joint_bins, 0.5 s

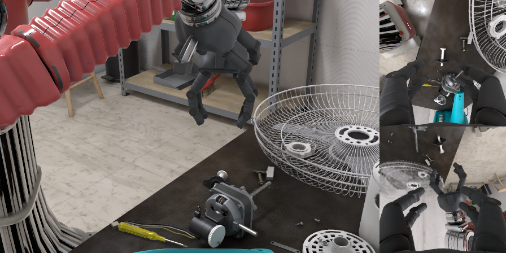R joints 82 80 -46 117 -66 71 73, 518 -289 279, 31 60 -73, -82 56 11, 70, tips 19 -43 146, 18 43 147, -18 43 147, -18 -43 146. L joints 106 -14 -85 60 -88 88 54, 536 -212 147, -5 -14 -99, 94 -35 1, 60, tips 18 38 146, 18 -38 146, -18 -38 147, -18 38 147. Torso joints 191. Camera 375 -1018 521, 11 89 -43, 99 -13 -2

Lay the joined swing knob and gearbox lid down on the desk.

done
